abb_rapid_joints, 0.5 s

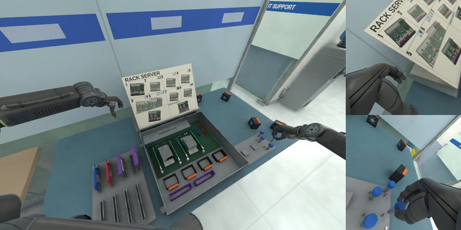R joints 65 69 -90 58 110 -30 -23, 549 -556 73, 0 0 -100, 100 1 0, 14, tips 12 26 105, 21 52 106, 5 53 105, -8 33 49, -18 34 44. L joints 108 70 -118 108 64 -50 50, 546 330 217, 0 0 -100, -100 -1 0, 58, tips 13 -4 105, 20 -75 105, 6 -74 105, -8 -34 56, -18 -33 50. Torso joints 773. Base. Camera 134 6 638, 69 6 -72, 8 -100 0
T_ROB_R: MoveAbsJ [65.2,68.9,-90.2,58.2,109.8,-29.6,-23.0], vmax, fine, tool0;
T_ROB_R: g_MoveTo 14.0;
T_ROB_R: Set_thumb [12.5,25.8,104.6];
T_ROB_R: Set_index [20.5,52.1,105.5];
T_ROB_R: Set_middle [5.1,52.7,105.3];
T_ROB_R: Set_ring [-8.1,33.5,49.2];
T_ROB_R: Set_little [-18.0,33.9,44.2];
T_ROB_L: MoveAbsJ [108.3,69.6,-118.2,108.0,64.3,-49.8,50.1], vmax, fine, tool0;
T_ROB_L: g_MoveTo 57.6;
T_ROB_L: Set_thumb [12.6,-4.1,104.6];
T_ROB_L: Set_index [20.1,-74.7,105.4];
T_ROB_L: Set_middle [5.6,-74.0,104.7];
T_ROB_L: Set_ring [-8.0,-33.6,55.6];
T_ROB_L: Set_little [-18.2,-33.0,49.8];
Set_torso [772.7];
Set_base [0.0,0.0,0.0];

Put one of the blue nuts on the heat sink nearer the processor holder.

T_ROB_R: MoveAbsJ [66.7,70.2,-89.9,59.9,108.4,-31.3,-21.4], vmax, fine, tool0;
T_ROB_R: g_MoveTo 0.5;
T_ROB_R: Set_thumb [13.5,35.0,102.3];
T_ROB_R: Set_index [19.5,47.3,104.2];
T_ROB_R: Set_middle [5.0,49.0,104.0];
T_ROB_R: Set_ring [-8.1,34.5,48.0];
T_ROB_R: Set_little [-18.0,34.9,43.1];
T_ROB_L: g_MoveTo 57.9;
T_ROB_L: Set_thumb [12.7,-4.5,104.6];
T_ROB_L: Set_index [20.1,-74.8,105.4];
T_ROB_L: Set_middle [5.5,-74.2,104.7];
T_ROB_L: Set_ring [-8.0,-33.6,55.7];
T_ROB_L: Set_little [-18.1,-33.0,49.9];
Set_base [0.0,-0.2,0.0];
